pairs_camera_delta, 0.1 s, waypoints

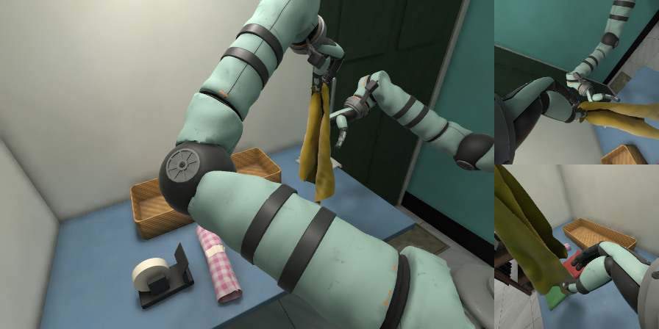R 215 -52 679, -22 92 -32, -87 -4 50, 30, tips 13 18 105, 18 60 106, 4 61 106. L 158 -165 543, 5 60 80, -85 44 -28, 0, tips 12 -31 105, 17 -40 105, 3 -39 106. Base. Camera 1370, -8 -83 -56

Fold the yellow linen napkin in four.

R: position x=-2 y=+7 z=-2 rotation rx=+0.0 ry=+0.4 rz=+0.1 grip=+1 thumb thumb_x=+0 thumb_y=+0 thumb_z=+0 index index_x=+0 index_y=+1 index_z=+0 middle middle_x=+0 middle_y=+0 middle_z=+0 | L: position x=-1 y=-1 z=+0 thumb thumb_x=+4 thumb_y=-25 thumb_z=-11 index index_x=-1 index_y=+15 index_z=-8 middle middle_x=+1 middle_y=+9 middle_z=-5 | base forward=+0 left=-1 turn_left=+0.0
